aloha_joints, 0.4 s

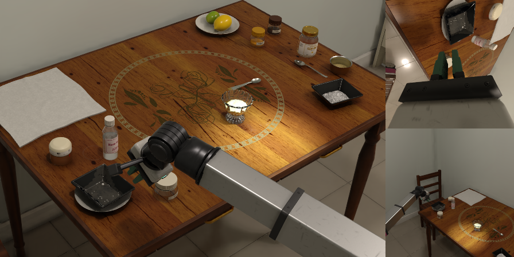R joints -65 101 196 164 -8 -70 105, 380 874 184, 34 41 -85, 55 65 53, 13. Camera -750 695 1208, 79 4 -61, 9 -99 6
[-1.127, 1.762, 0.196, 0.164, -0.135, -1.217, 1.839, 0.14]

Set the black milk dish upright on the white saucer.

done
